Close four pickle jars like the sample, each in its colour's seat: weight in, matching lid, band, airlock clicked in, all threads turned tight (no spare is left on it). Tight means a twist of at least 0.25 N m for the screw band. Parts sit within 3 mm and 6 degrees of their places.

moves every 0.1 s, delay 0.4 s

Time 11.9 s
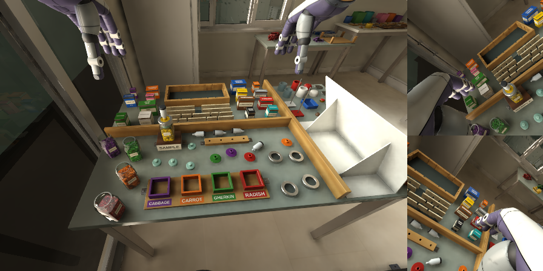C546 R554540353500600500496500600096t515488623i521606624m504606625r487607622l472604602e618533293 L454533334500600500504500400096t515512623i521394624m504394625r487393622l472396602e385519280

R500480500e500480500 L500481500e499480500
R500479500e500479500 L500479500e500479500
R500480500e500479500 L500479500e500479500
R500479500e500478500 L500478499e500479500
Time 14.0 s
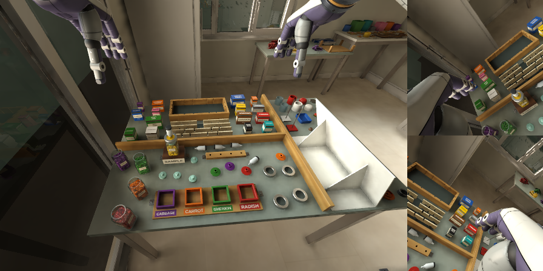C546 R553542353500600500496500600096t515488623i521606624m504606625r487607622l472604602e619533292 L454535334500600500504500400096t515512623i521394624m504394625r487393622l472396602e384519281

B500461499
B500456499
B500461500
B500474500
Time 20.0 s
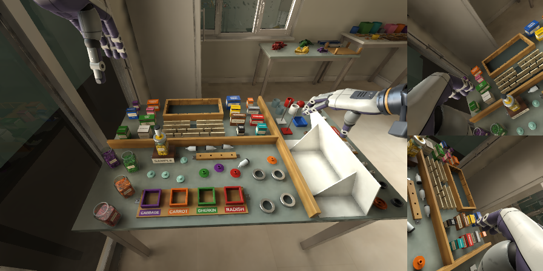C546 R594583339506597523431487571096t515488623i521606624m504606625r487607622l472604602e643549238 L454535334500600500504500400096t515512623i521394624m504394625r487393622l472396602e384519280

R505501480492497503500
R503500485494498502500
R502500489496499502500
R501500494497499501500
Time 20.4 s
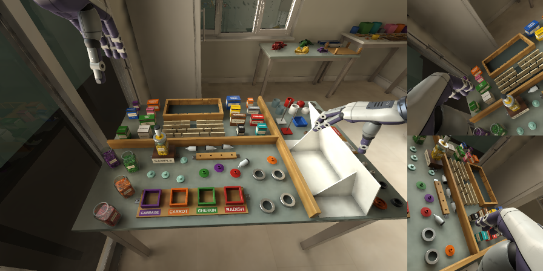C546 R597585328503600508428496570096t515488623i521606624m504606625r487607622l472604602e643546233 L454535334500600500504500400096t515512623i521394624m504394625r487393622l472396602e384519280

R501500497
hold
hold
hold
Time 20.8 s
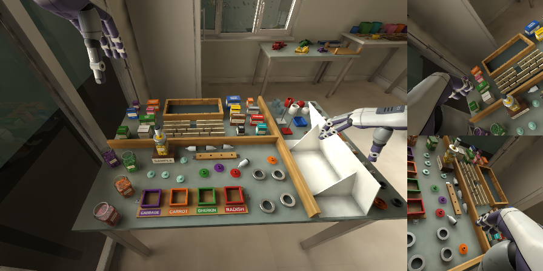C546 R598585321500600500427500568096t515488623i521606624m504606625r487607622l472604602e642544229 L454535334500600500504500400096t515512623i521394624m504394625r487393622l472396602e384519280

R500512500 L495513503500505500500t500492501i500507501m500508500r500508500l500506503
R499526500 L489528507500510500500t500489501i500512501m500512500r500512500l500509505
R499539500 L483541511500514500500t500487501i500513501m500512500r500512500
R498545501 L480547512500517500500t500494501i500502500m500501500r500506500
R499546501 L480550513500518500500t501475500i500512501m500506500r500505500l501504502
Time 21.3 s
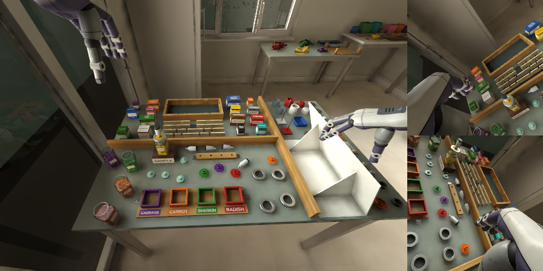C546 R598585321500600500426500568096t515488623i521606624m504606625r487607622l472604602e642544230 L454535334500600500504500400096t515512623i521395624m504394625r487393622l472396602e384519280

R500544500 L481550513500518500500t500492500i500504500m500503500e480531481
R501536500 L481550512500518500500t501474497i500514500m500509499e483526480
R501527499 L481550512500518500500t499511499i500496499m500501500
R500514500 L480551512500518499500
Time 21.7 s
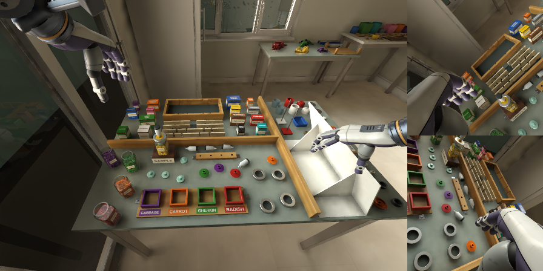C546 R598601321500600500426500568096t515488623i521606624m504606625r487607622l472604602e642544230 L448552338500600500483500401078t515498625i521406626m504405625r488406622l472405607e377531276

L479551513500518499500
L479551513500519500500
L480550513501519500500
L481550513501518500500
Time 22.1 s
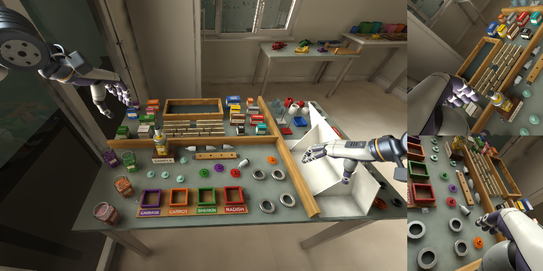C546 R598614321500600500426500568096t515488623i521606624m504606625r487607622l472604602e642545232 L440572343500600499459499409057t515485625i521414626m504411625r488409622l473409608e369542269

L480550513501518500500
L480550513500518500500e503513507
L480551512500519500500
L480550512501518500500
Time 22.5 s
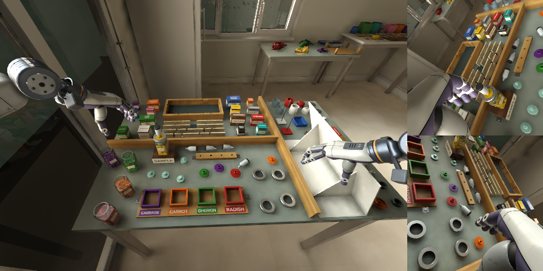C546 R598615321500600500426500568096t515488623i521606624m504606625r487607622l472604602e643545232 L432593348500600500437500423072t515496624i521410625m504410625r488409622l473409608e367551266

L481550513501519500500
L481548513501518501500
L482546512500517501500
L485539509500514500500
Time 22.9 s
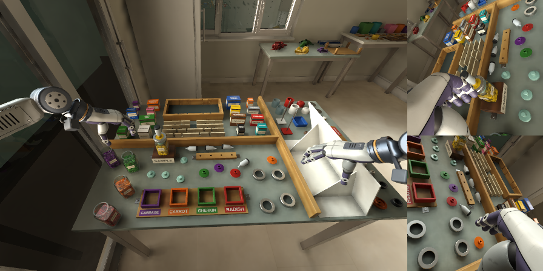C546 R598615321500600500426500568096t515488623i521606624m504606625r487607622l472604602e642545232 L424613354500600499419500441072t515496624i521410625m504410625r488409622l473409608e368557268

L489528507501511500500
L494515504
L498505501500502501500
hold
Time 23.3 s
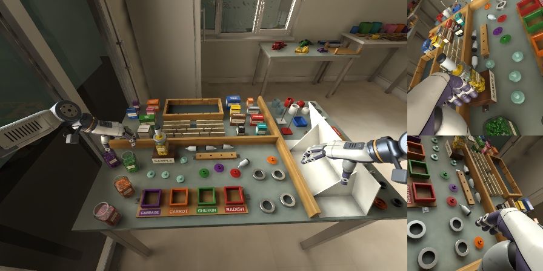C546 R598615321500600500426500568096t515488623i521606624m504606625r487607622l472604602e642545232 L416632358500600499408500462072t515496624i521410625m504410625r488409622l473409608e373566275

hold
hold
L502513502e503502503
L504528503501499500500e506509506
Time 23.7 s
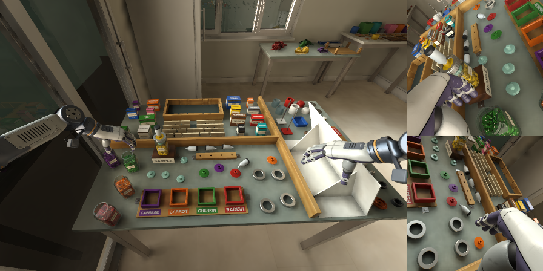C546 R598615321500600500426500568096t515488623i521606624m504606625r487607622l472604602e642545232 L414638360500600500405500469072t515496624i521410625m504410625r488409622l473409608e376571278

L504538502e508514505
L501538501500499500500t500493500i500506500m500506500r500506500l500506501
L500532500t500487500i500512500m500512500r500512500l500512501
L500525499i500512500m500512500r500512500
